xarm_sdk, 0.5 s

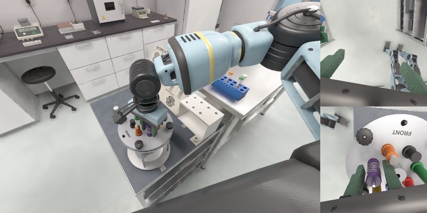R 416 -56 235, 0 0 -100, 79 61 0, 35. L 308 411 386, 0 0 -100, 0 -100 0, 110. Base. Head -16 46. Camera 157 -22 618, 67 -19 -72, -27 -96 0
right.set_servo_cartesian([415.9, -56.4, 234.7, 179.8, 0.1, 127.9])
right.set_gripper_position(274)
left.set_servo_cartesian([308.0, 410.7, 385.9, 179.9, 0.0, 0.1])
left.set_gripper_position(850)
base.move(0.0, 0.0, 0.0)
head.move(-15.7, 46.0)

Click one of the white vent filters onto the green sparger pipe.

right.set_servo_cartesian([416.9, -61.8, 282.2, 179.8, 0.1, 128.4])
left.set_servo_cartesian([308.2, 410.5, 386.1, 179.9, 0.0, 0.1])
head.move(-15.8, 46.0)
